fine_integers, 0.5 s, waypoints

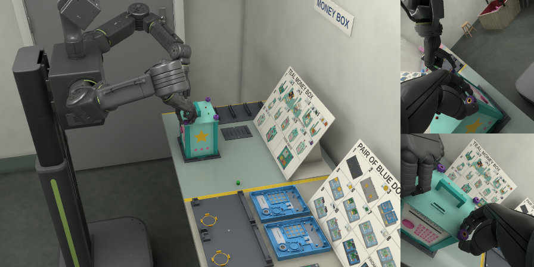R 413 -74 187, -1 -1 -100, 100 -5 -1, 16, tips 9 24 104, 21 53 105, 5 54 105, -9 35 47, -18 35 43. L 412 68 188, 0 0 -100, 16 99 0, 17, tips 16 -27 105, 20 -57 106, 4 -55 105, -8 -34 49, -18 -33 44. Base. Camera 198 -1426 1092, 16 80 -58, 98 -21 -2
41293,-7385,18652,22696,21697,-147,1634,883,2442,10441,2125,5297,10520,457,5377,10474,-879,3549,4738,-1805,3467,4266,41232,6752,18785,-2446,-31312,-7,1657,1632,-2680,10457,2004,-5732,10563,404,-5462,10488,-810,-3370,4885,-1831,-3337,4402,0,0,0

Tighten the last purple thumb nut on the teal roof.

42476,-7381,22297,22577,21838,-143,3005,1179,1726,10448,2011,6124,10526,459,6072,10479,-876,3496,5237,-1816,3355,4687,41866,6694,22468,-2224,-31306,-32,3036,1302,-1773,10462,2008,-6145,10575,503,-6059,10492,-810,-3369,5137,-1732,-3336,4704,3,-1,2
